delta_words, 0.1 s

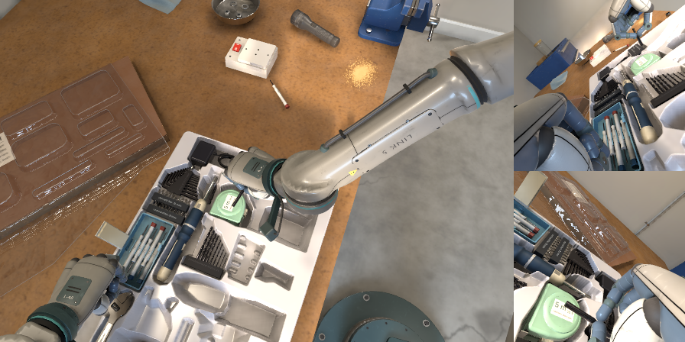R -36 624 269, -6 99 11, -81 -11 57, 0, tips 17 38 104, 20 52 102, 7 33 70, -7 29 64, -17 31 57. L -253 617 90, 3 99 17, -20 17 -96, 0, tips 22 -45 80, 18 -50 119, 6 -36 86, -9 -32 78, -20 -32 71. Camera 738, -2 90 44, 100 2 0

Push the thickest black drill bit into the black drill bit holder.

R left 30 down 1 near 22 ccw 10 tipleft 1 open 1t501506496i501497497m500500500r500500499l501500501 L right 0t499500500i500500500m500500501r500500500l500500500
